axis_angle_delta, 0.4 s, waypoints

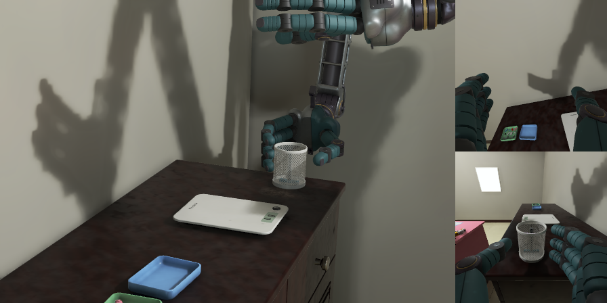R 579 208 64, 0 99 -15, 100 0 0, 97, tips 0 -64 232, 37 61 234, 0 61 234, -37 61 234. L 508 650 455, 97 17 -14, 11 -92 -37, 202, tips 0 120 232, 37 -117 234, 0 -117 234, -37 -117 234. Camera 125 1990 626, 32 -90 -29, -94 -34 3

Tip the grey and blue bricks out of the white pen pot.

right position: -0.1 2.5 -0.4; rotation: 0.14 0.00 -0.99 0.6; gripper: 8.2; thumb: 0.0 0.8 0.0; index: 0.0 -0.7 0.0; middle: 0.0 -0.7 0.0; ring: 0.0 -0.7 0.0
left position: -0.1 0.0 0.0; rotation: 0.51 -0.83 -0.21 0.2
